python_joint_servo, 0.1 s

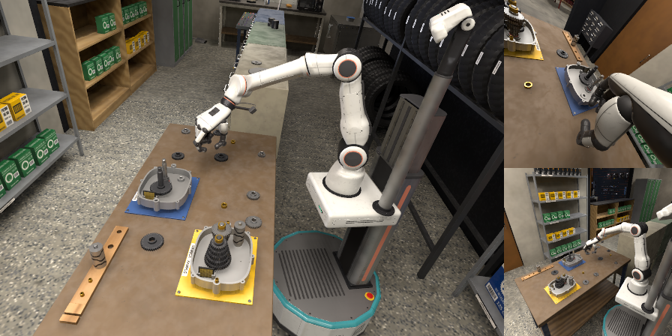R joints 23 12 105 31 53 -94, 638 -103 135, 5 3 -100, 87 48 6, 21, tips 24 37 155, 24 97 156, 9 62 105, -14 57 94, -31 55 84. Torso joints 461. Base. Camera 703 1017 839, -18 -80 -57, -98 15 10
arm.servo_j([0.398, 0.213, 1.826, 0.549, 0.923, -1.634])
arm.gripper.move(0.021)
arm.move_thumb(0.024, 0.037, 0.155)
arm.move_index(0.024, 0.097, 0.156)
arm.move_middle(0.009, 0.062, 0.105)
arm.move_ring(-0.014, 0.057, 0.094)
arm.move_little(-0.031, 0.055, 0.084)
torso.move(0.461)
base.move(0.000, 0.000, 0.000)

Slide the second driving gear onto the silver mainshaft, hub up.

arm.servo_j([0.487, 0.164, 1.920, 0.558, 0.961, -1.749])
arm.move_thumb(0.024, 0.036, 0.155)
arm.move_index(0.024, 0.096, 0.157)
arm.move_ring(-0.014, 0.058, 0.093)
arm.move_little(-0.030, 0.055, 0.084)
